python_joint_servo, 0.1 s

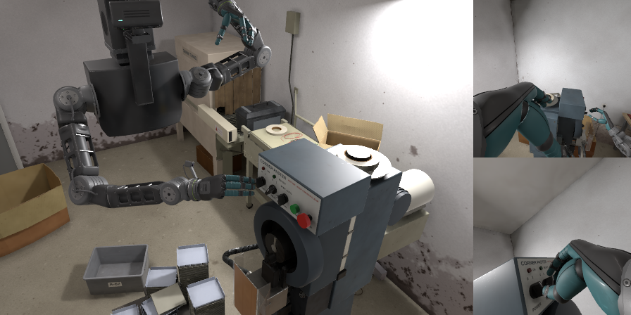R joints 43 7 -43 81 -164 3 -112, 671 124 1519, 33 93 -15, 74 -16 65, 19, tips 15 30 124, 21 64 125, 4 64 125, -13 64 122. L joints 54 102 28 130 -65 98 -91, 249 297 1806, 45 -44 -78, -83 -53 -18, 96, tips 15 12 123, 21 -106 124, 4 -106 125, -13 -107 122. Torso joints 728. Base. Camera 1344 -285 2076, -75 41 -51, 48 88 0
right.servo_j([0.749, 0.118, -0.746, 1.416, -2.855, 0.055, -1.959])
right.gripper.move(0.019)
right.move_thumb(0.015, 0.030, 0.124)
right.move_index(0.021, 0.064, 0.125)
right.move_middle(0.004, 0.064, 0.125)
right.move_ring(-0.013, 0.064, 0.122)
left.servo_j([0.938, 1.774, 0.486, 2.271, -1.140, 1.706, -1.586])
left.gripper.move(0.096)
left.move_thumb(0.015, 0.012, 0.123)
left.move_index(0.021, -0.106, 0.124)
left.move_middle(0.004, -0.106, 0.125)
left.move_ring(-0.013, -0.107, 0.122)
torso.move(0.728)
base.move(0.000, 0.000, 0.000)

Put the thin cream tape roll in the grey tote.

right.servo_j([0.750, 0.205, -0.727, 1.538, -2.692, 0.167, -2.093])
right.gripper.move(0.045)
right.move_thumb(0.015, 0.012, 0.124)
right.move_index(0.021, 0.081, 0.125)
right.move_middle(0.004, 0.082, 0.126)
right.move_ring(-0.013, 0.078, 0.122)
